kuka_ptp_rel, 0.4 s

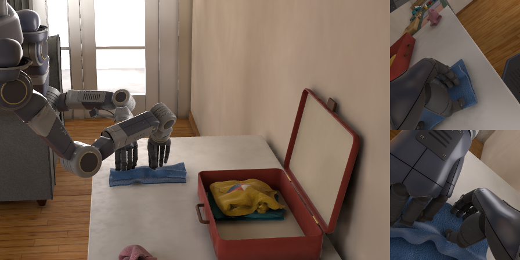R joints -25 41 -11 57 36 -79 -53, 468 139 22, -5 -5 -100, 3 100 -5, 32, tips 15 23 124, 21 71 125, 4 71 125, -12 71 121, -27 71 109. L joints 77 38 -94 98 80 -79 -68, 356 134 20, -5 -13 -99, -4 99 -13, 28, tips 15 -26 124, 21 -68 125, 3 -70 125, -13 -68 122, -28 -70 109. Torso joints 551. Base. Camera 350 -1740 858, 13 93 -35, 99 -13 2

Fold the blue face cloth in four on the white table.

R: PTP_REL {A1 0.47, A2 -0.64, A3 0.21, A4 0.86, A5 0.42, A6 -0.19, A7 -0.52}
R: GRIP(44.5)
R: SET_thumb({thumb_x 0.0, thumb_y -0.4, thumb_z -0.1})
R: SET_index({index_x 0.0, index_y 4.1, index_z -0.3})
R: SET_middle({middle_x 0.1, middle_y 4.5, middle_z -0.8})
R: SET_ring({ring_x 0.0, ring_y 3.5, ring_z -0.1})
R: SET_little({little_x 0.0, little_y 4.1, little_z 0.0})
L: PTP_REL {A1 -0.88, A2 -0.09, A3 -0.35, A4 0.74, A5 -1.56, A6 0.65, A7 1.49}
L: GRIP(50.7)
L: SET_thumb({thumb_x -0.2, thumb_y 6.6, thumb_z -1.0})
L: SET_index({index_x 0.1, index_y -5.7, index_z 0.0})
L: SET_middle({middle_x -0.4, middle_y -5.2, middle_z 0.0})
L: SET_ring({ring_x 0.0, ring_y -4.2, ring_z 0.0})
L: SET_little({little_x -0.3, little_y -4.1, little_z 0.0})
